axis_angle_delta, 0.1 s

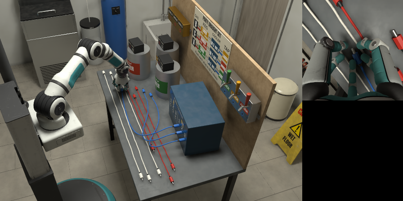R 622 384 33, 9 33 -94, -25 -91 -34, 42, tips 0 -29 146, 27 -9 147, 17 23 146, -17 23 147, -28 -9 146. Base. Camera -103 -1155 1452, 39 62 -68, 85 -53 0

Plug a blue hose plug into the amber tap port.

position: -0.2 -0.3 0.8; rotation: -0.87 0.34 -0.36 2.8; gripper: 4.2; thumb: 0.0 0.0 0.0; index: 0.0 0.0 0.0; middle: 0.0 0.0 0.0; ring: 0.0 0.0 0.0; little: 0.0 0.0 0.0
base: 0.0 0.0 0.0
